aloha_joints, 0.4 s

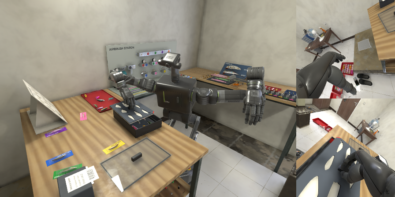R joints 140 70 -102 121 124 -64 -15, 412 -190 122, -2 6 -100, 40 91 5, 12, tips 15 32 124, 24 60 125, 6 60 125, -10 43 56, -22 41 51. L joints 80 105 -21 110 100 -94 22, 351 491 218, 0 0 -100, -98 -17 0, 96, tips 15 12 123, 21 -106 124, 4 -106 125, -13 -107 122, -28 -104 102. Torso joints 127. Base. Camera 1203 422 625, -79 -47 -41, -51 86 0
[1.392, 1.839, -0.369, 1.920, 1.740, -1.645, 0.377, 1.00, 0.015, 0.012, 0.123, 0.021, -0.106, 0.124, 0.004, -0.106, 0.125, -0.013, -0.107, 0.122, -0.028, -0.104, 0.102, 2.444, 1.224, -1.778, 2.111, 2.161, -1.120, -0.262, 0.13, 0.015, 0.032, 0.124, 0.024, 0.060, 0.125, 0.006, 0.060, 0.125, -0.010, 0.043, 0.056, -0.022, 0.041, 0.051, 0.127, 0.000, 0.000, 0.000]

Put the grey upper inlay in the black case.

[1.392, 1.839, -0.369, 1.920, 1.740, -1.645, 0.377, 1.00, 0.015, 0.012, 0.123, 0.021, -0.106, 0.124, 0.004, -0.106, 0.125, -0.013, -0.107, 0.122, -0.028, -0.104, 0.102, 2.398, 1.184, -1.785, 2.210, 2.089, -0.997, -0.143, 0.00, 0.018, 0.056, 0.115, 0.022, 0.047, 0.121, 0.005, 0.047, 0.119, -0.011, 0.042, 0.056, -0.022, 0.041, 0.051, 0.127, 0.000, 0.000, 0.000]
